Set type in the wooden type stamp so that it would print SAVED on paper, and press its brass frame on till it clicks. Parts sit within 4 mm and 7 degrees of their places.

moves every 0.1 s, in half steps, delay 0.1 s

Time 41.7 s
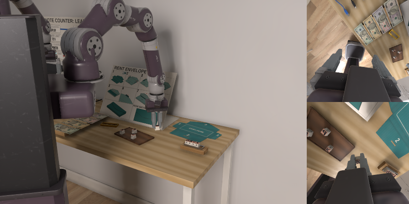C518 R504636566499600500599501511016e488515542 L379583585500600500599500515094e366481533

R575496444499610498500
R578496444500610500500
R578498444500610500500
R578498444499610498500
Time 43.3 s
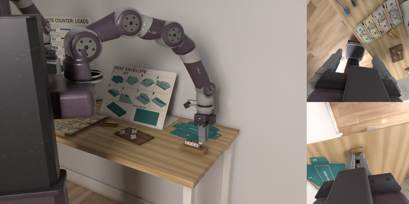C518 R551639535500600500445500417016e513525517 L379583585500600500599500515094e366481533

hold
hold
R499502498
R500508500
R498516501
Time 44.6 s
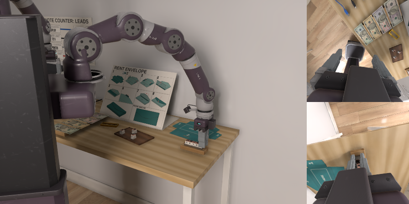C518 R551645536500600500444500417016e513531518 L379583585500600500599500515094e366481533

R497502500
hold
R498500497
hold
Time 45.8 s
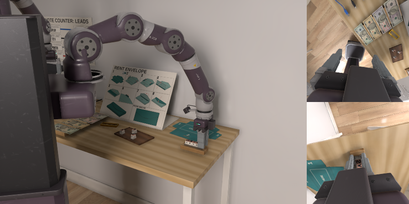C518 R551645536500600500444500417024e513531518 L379583585500600500599500515094e366481533

R450462533502496499500
R418472554500494500500
R400486567498492501500
R388496573500490503500
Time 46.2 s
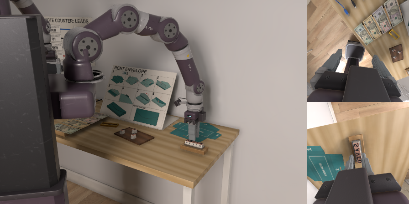C518 R539639544501600500447500415024e509522523 L379583585500600500599500515094e366481533

R386498574501490502500
R386498574501492502526
R386498574501492502500
R386500574501490502500
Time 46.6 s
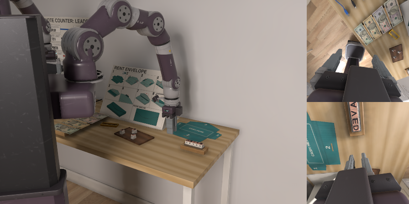C518 R516639559501600500452500412038e497518536 L379583585500600500599500515094e366481533

R385500577501490502500
R385498577501490502500
R384498575501490502500
R384498575501492502500
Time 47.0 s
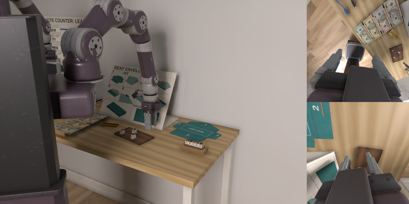C518 R493639574501600499459500409050e481517548 L379583585500600500599500515094e366481533

R386498574501492502500
R389498575501490502500
R387498576502490503500
R385498577502490503500
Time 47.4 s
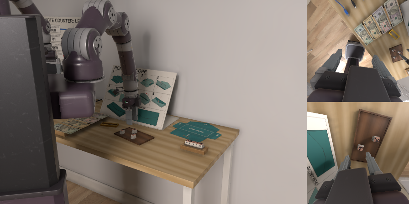C518 R470639590501600499465500406050e464519557 L379583585500600500599500515094e366481533

R386498574501490502500
R391504571501492502500
R404512561501492502500
R429522546
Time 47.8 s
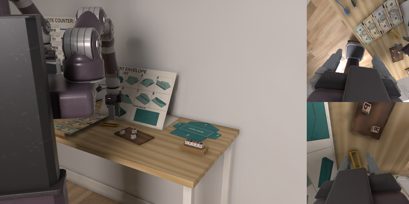C518 R447640604501600499470499405050e448525562 L379583585500600500599500515094e366481533

R461530525
R487526507
R498512501
hold
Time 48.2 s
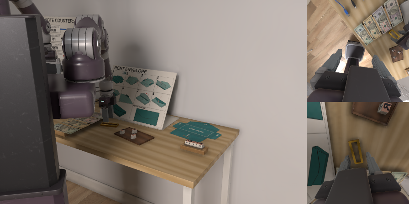C518 R440645609500600499472499404050e442534563 L379583585500600500599500515094e366480533

R499498498
hold
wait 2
R502510499500498500500
R504520499
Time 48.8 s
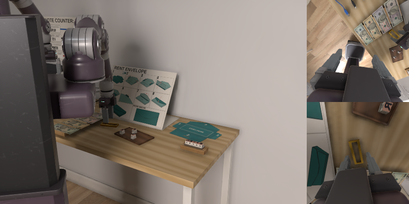C518 R440645609500600500472500404050e443535563 L379583585500600500599500515094e366481533

R502528499
R500524500
R499518498
R499508498502500499460
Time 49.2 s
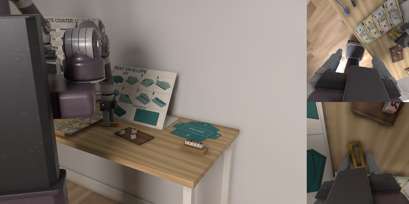C518 R441650610500600499473499404050e443541563 L379583585500600500599500515094e366481533

R499502498502500499460
R499498498500500500461
hold
R500496497
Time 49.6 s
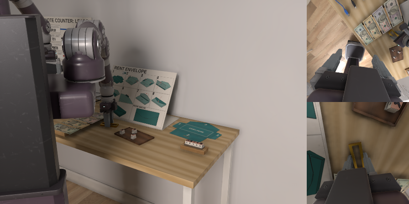C518 R441652610500600500473500404033e443542563 L379583585500600500599500515094e366481533

R500484497
R502468496
R513444488
R530430476500502500500
